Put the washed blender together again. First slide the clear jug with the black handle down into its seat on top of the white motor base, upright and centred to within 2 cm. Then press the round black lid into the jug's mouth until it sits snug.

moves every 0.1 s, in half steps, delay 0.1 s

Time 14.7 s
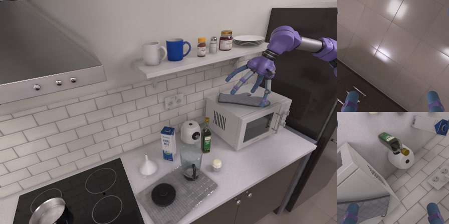C532 R590605456457590505445470578196t500390679i609500679m500609679r391500679 L596640226457590494484499599195t500610679i610500679m500390679r390500679

hold
Ri503500499r497500499
Ri513500494r487500494
Ri523500489r477500489
Ri526500486r474500486
Ri522500486r478500486
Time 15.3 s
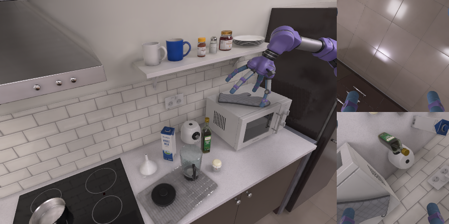C532 R590605456457590505445470578196t500390679i626500672m500609679r374500672 L596640226457590494484499599195t500610679i610500679m500390679r390500679

Ri515500489r485500489
hold
Ri504500496r496500496
Rt500501500m500499500
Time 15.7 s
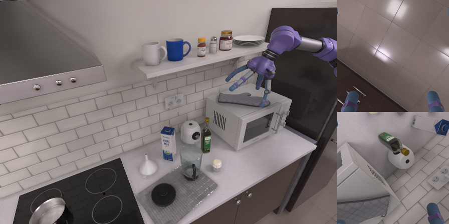C532 R590605456457590505445470578196t500390679i644500659m500609679r356500659 L596640226457590494484499599195t500610679i610500679m500390679r390500679

R494496495496500503500t500512500m500488500
R484492488491500505500
R468482478482500509500t500510500m500489500
R451474463473500516500t500506499m500497499
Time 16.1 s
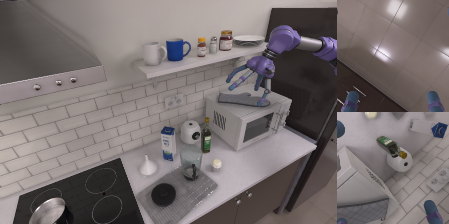C532 R586603453454589499446473580175t500402679i641500662m500597679r359500662 L596640226457590494484499599195t500610679i610500679m500390679r390500679

R439470455466500519500t500505500m500496500
R437468452464502518500t500498500m500499500
R435466451464502520500t500502502i503500498m500486502r497500498
R435466451465502523500t500502500i505500496m500498500r495500496
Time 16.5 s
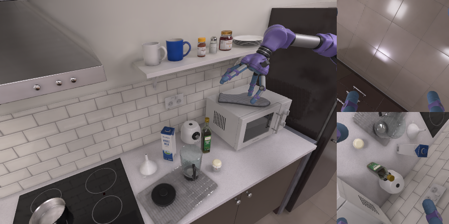C532 R573596442443580479450487586168t500405679i642500662m500592680r358500662 L596640226457590494484499599195t500610679i610500679m500390679r390500679

R435466451463502522500t500509501i503500497m500489501r497500497
R438466450464502520500t500518500i497500502m500477500r503500502
R439466451464502520500t500499499i502500498m500504499r498500498
R445468453463502522500
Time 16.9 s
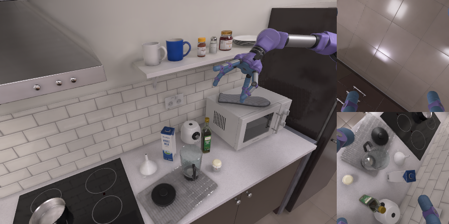C532 R559588431433564462453502588138t500418680i639500664m500576681r361500664 L596640226457590494484499599195t500610679i610500679m500390679r390500679

R447468457463504522500i505500496r491500492
R451468459463506522500i505500496r495500496
R457470459464506520500i504500496r496500496
R465470461464506520500i503500497r499500498
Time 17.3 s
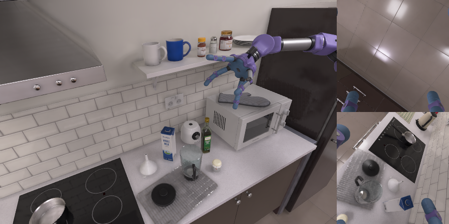C532 R550582423424545452455516588164t500408679i644500660m500591679r355500658 L596640226457590494484499599195t500610679i610500679m500390679r390500679

R474472467464508520500i503500497r499500499
R481476471464510520500i504500496
R491476478464512518500
R500476482465514517500
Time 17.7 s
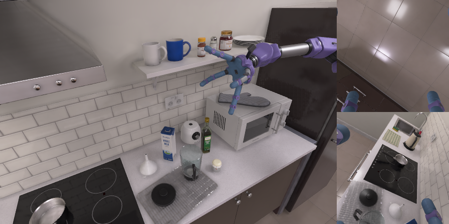C532 R544575416417522449457533584164t500408679i643500660m500592679r353500657 L596640226457590494484499599195t500610679i610500679m500390679r390500679

R511476487466516515500
R521476493465516512500
R528474498465516512500
R531472500466518510500
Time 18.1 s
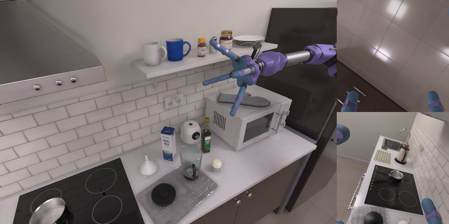C532 R547568415409499458464551578164t500408679i643500660m500592679r354500657 L596640226457590494484499599195t500610679i610500679m500390679r390500679

R537470502465520508500
R544468506467520504500
R551464514467520500500
R555462520466518497500
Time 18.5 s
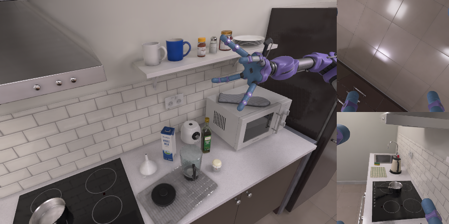C532 R554562416405488472471566569164t500408679i643500660m500592679r354500657 L596640226457590494484499599195t500610679i610500679m500390679r390500679

R557460525465516494500
R555460533464514492500
R552458539464512492500
R546458542462508491500
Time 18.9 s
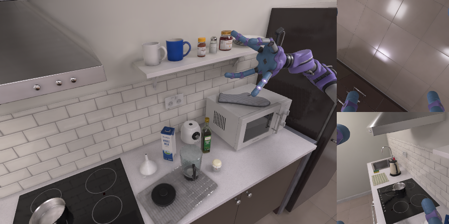C532 R568552423402488487483585549164t500408679i643500660m500592679r354500657 L596640226457590494484499599195t500610679i610500679m500390679r390500679

R527464542461504493500
R509468537461500497500
R490472535461498503500
R477478533461496508500
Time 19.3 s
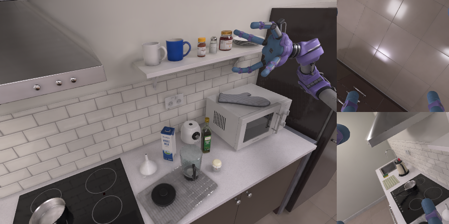C532 R571546431401488490486596523164t500408679i643500660m500592679r354500657 L596640226457590494484499599195t500610679i610500679m500390679r390500679

R472484531461498508500
R474488527461498508500
R474496525461500508500
R476502522462500506500
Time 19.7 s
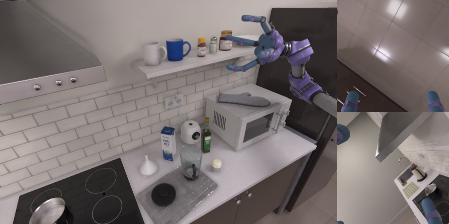C532 R566543436402481492481598498164t500408679i643500660m500592679r354500657 L596640226457590494484499599195t500610679i610500679m500390679r390500679

R484502519465504503500
R489504519467506500500
R490504515468508498500
R497504512469510494500
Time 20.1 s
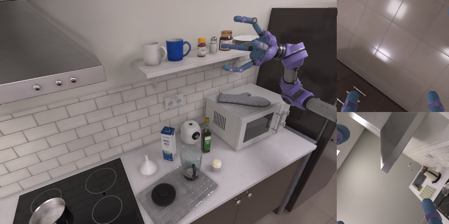C532 R562544441402479501479593471164t500408679i643500660m500592679r354500657 L596640226457590494484499599195t500610679i610500679m500390679r390500679

R496508509471512491500
R490516506473514487500
R489522499473516487500
R484534492474518485500
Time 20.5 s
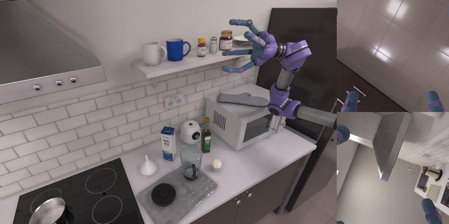C532 R561546443402487511483588455164t500408679i643500660m500592679r354500657 L597640226457590494484499599195t500610679i610500679m500390679r390500679

R476548491472520484500
R480538490479514488500
R492518494492508494500
hold
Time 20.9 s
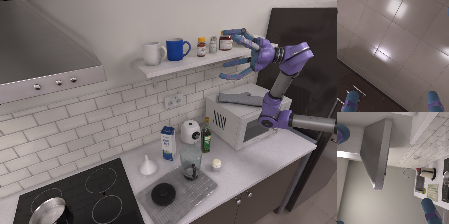C532 R557554441403498523485580443164t500408679i643500660m500592679r354500657 L596640226457590494484499599195t500610679i610500679m500390679r390500679

hold
R486534493488510492500
R472570484477518487500
R461592475472522484500
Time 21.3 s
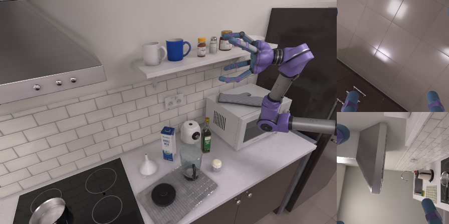C532 R555559441404503527485578439164t500408679i643500660m500592679r354500657 L597640226457590494484499599195t500610679i610500679m500390679r390500679

R462600477473524483500
R464604478473524483500
R464606474475522483500
R466606473477522484500
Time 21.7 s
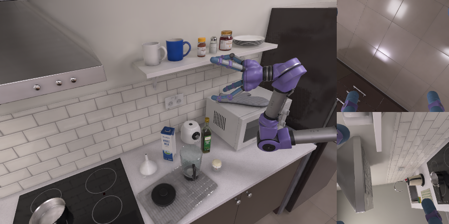C532 R547583436411522541482565426164t500408679i643500660m500592679r354500657 L596640226457590494484499599195t500610679i610500679m500390679r390500679

R471606473477522484500
R471606473478520485500
R471606473480520486500
R474606472480520486500
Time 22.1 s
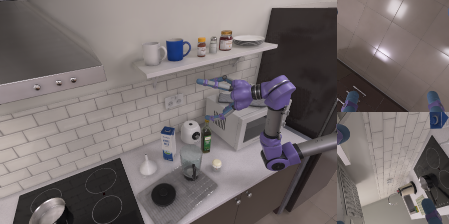C532 R541606430421538549476554419164t500408679i643500660m500592679r354500657 L596640226457590494484499599195t500610679i610500679m500390679r390500679

R475604468482520487500
R475604468482520487500
R474604467484520488500
R474604466484520488500
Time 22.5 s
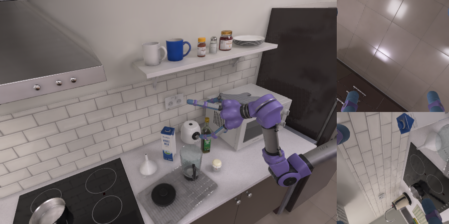C532 R536629424433551553469546417164t500408679i643500660m500592679r354500657 L596640226457590494484499599195t500610679i610500679m500390679r390500679

R477604465486518489500
R479602465487518489500
R480598468487518489500
R484576473490514493500
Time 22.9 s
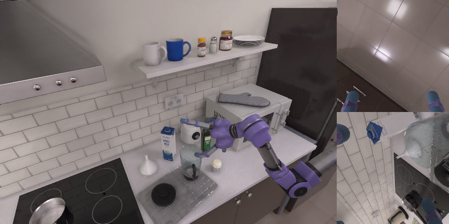C532 R532651417445561556460540417164t500408679i643500660m500592679r354500657 L596640226457590494484499599195t500610679i610500679m500390679r390500679

R489550481494508495500
R495524491496504498500
hold
hold
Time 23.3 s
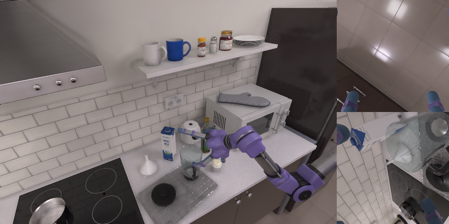C532 R531658414448564557458538418164t500408679i643500660m500592679r354500657 L596640226457590494484499599195t500610679i610500679m500390679r390500679

hold
R500502500499502502500t500505500i503500497m500495500
R500506500496504503500
R497512501494508508500m500495500
R496518503491512514500t500502500m500496500
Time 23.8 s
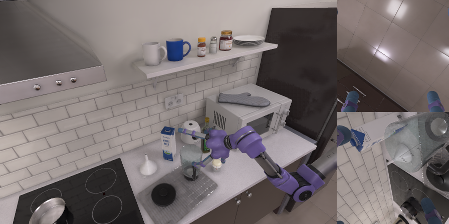C532 R531658414448564557456537418157t500412679i642500661m500588679r354500657 L596640226457590494484499599195t500610679i610500679m500390679r390500679

R496524503488516516500t500502500
R496526503486518520500t500502500
R496532505486520520500t500501500m500496500r501500501
R492536507485520522500t500506501i501500499m500487501r505500504
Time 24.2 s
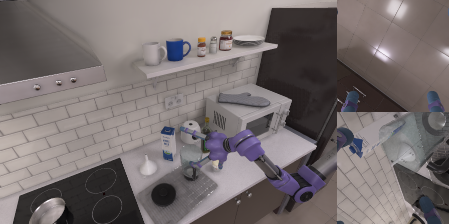C532 R530663415447562557442522422151t500414679i642500661m500585679r354500657 L596640226457590494484499599195t500610679i610500679m500390679r390500679

R489540510485520522500t500502500i504500497m500496500r501500501
R486548515486520520500t500500499i505500496m500503500r499500499
R478554523489516514500t500498500
R473560529493510510500i502500498
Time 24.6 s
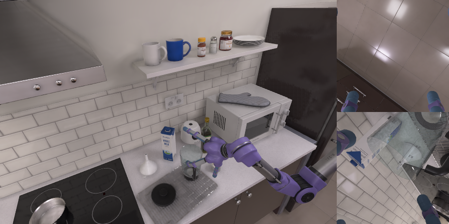C532 R527671417446561559430506429143t500417679i644500659m500579679r355500659 L596640226457590494484499599195t500610679i610500679m500390679r390500679

R476550526497504507500m500502500
R482536520
R487524514
R490518511i503500497
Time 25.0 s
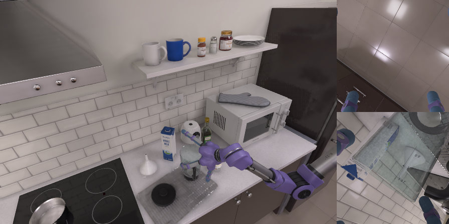C532 R522682423446560559426500433148t500416679i644500660m500584679r354500658 L596640226457590494484499599195t500610679i610500679m500390679r390500679

R495510506
hold
hold
hold
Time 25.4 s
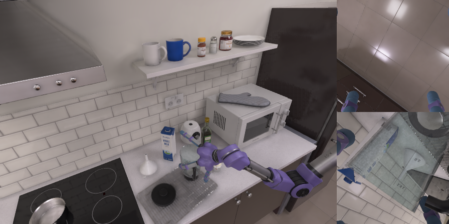C532 R521684424446560559426500432148t500416679i644500660m500584679r354500657 L596640226457590494484499599195t500610679i610500679m500390679r390500679

Rt500512500i502500498m500489500
hold
Rm500489500
Rt500504500m500489500
Rt500503500m500488500
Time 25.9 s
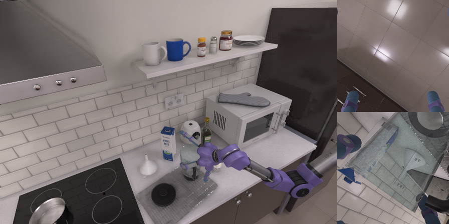C532 R521684424446560559426500432126t500427679i643500661m500573679r354500657 L596640226457590494484499599195t500610679i610500679m500390679r390500679

Rt500505500m500488500
Rt500511500m500488500
Rt500505499m500494499r501500501
Rt500514497i499500500m500480495r506500505
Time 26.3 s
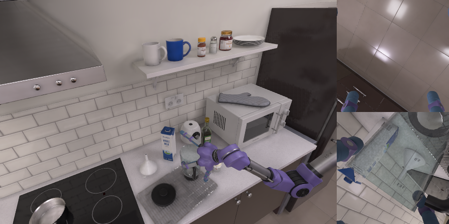C532 R521684424446560559426500432115t500431680i643500661m500565680r354500658 L596640226457590494484499599195t500610679i610500679m500390679r390500679

Rt500523495i496500503m500465490r507500506
Rt500526494i493500505m500462488r508500506
Rt500528494i494500504m500461488r508500506
Ri497500502r508500506
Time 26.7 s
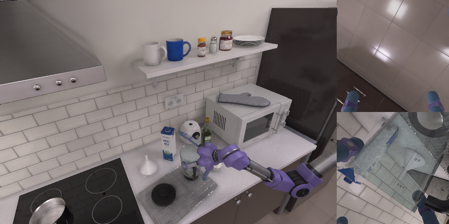C532 R521684424446560559426500432112t500431679i631500670m500563679r363500665 L596640226457590494484499599195t500610679i610500679m500390679r390500679

Ri499500500r508500505
Rr508500505
R500498500r508500505
R500492500i504500497r508500505
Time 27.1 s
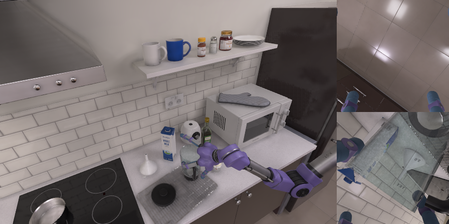C532 R521684424446560559426500432112t500431679i624500674m500563679r373500671 L596640226457590494484499599195t500610679i610500679m500390679r390500679

R500484500r509500505
R502472501
R502460505m496461488r505500502
R504438515500502500500r504500502
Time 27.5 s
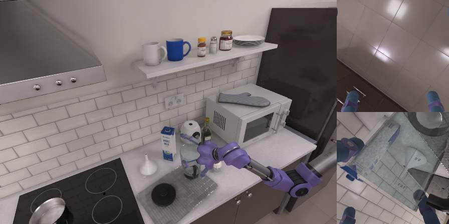C532 R521680424446560559426500432112t500431679i623500675m502563679r381500676 L596640226457590494484499599195t500610679i610500679m500390679r390500679

R506420529500504500500
R505410549498508499500
R504414566498512499500
R504420580500514500500
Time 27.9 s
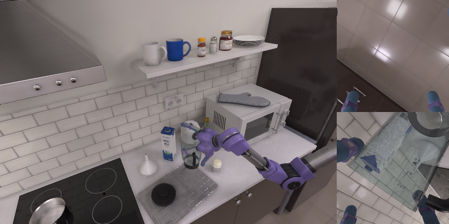C532 R522664432449560561424500436112t500431679i623500675m501563679r384500677 L596640226457590494484499599195t500610679i610500679m500390679r390500679

R505430587500516500500
R503438595500518500500
R501446598500520500500
R502454601500522500500
